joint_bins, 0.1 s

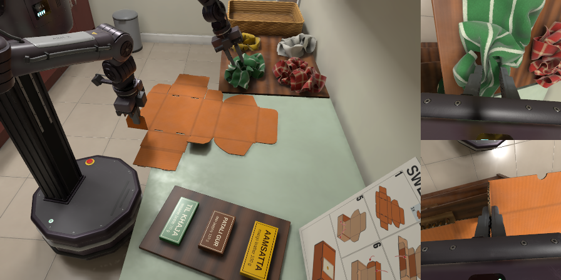R joints 87 45 -104 115 -66 -5 159, 401 -110 50, 0 19 -98, 0 98 19, 2. L joints 93 44 -112 77 -50 -11 40, 668 298 71, 46 5 -89, 88 12 46, 28. Torso joints 733. Base. Camera 753 -792 641, -12 72 -68, 98 18 1

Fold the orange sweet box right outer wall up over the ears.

128 128 128 128 128 128 128 0 129 128 134 127 118 130 143 157 128 128 128 128
